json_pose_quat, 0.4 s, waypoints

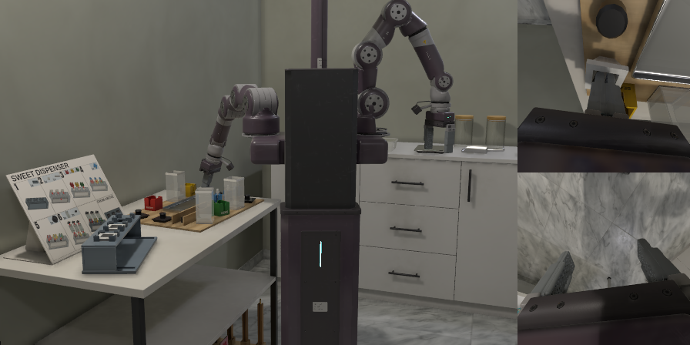R 55 -417 298, 0 0 -100, 92 40 0, 94. L 601 450 52, 18 30 -94, -87 49 -1, 3. Base. Camera -1931 139 592, 98 3 -19, 3 -100 -1
{"right": {"position": [0.055, -0.417, 0.298], "rotation": [0.002, -0.548, -0.836, 0.000], "gripper": 0.094}, "left": {"position": [0.601, 0.450, 0.052], "rotation": [0.155, -0.495, 0.851, 0.085], "gripper": 0.003}, "base": [0.000, 0.000, 0.000]}

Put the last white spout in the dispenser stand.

{"right": {"position": [0.054, -0.417, 0.298], "rotation": [0.001, -0.548, -0.836, 0.000]}, "left": {"position": [0.601, 0.451, 0.054], "rotation": [0.156, -0.495, 0.851, 0.087], "gripper": 0.022}}
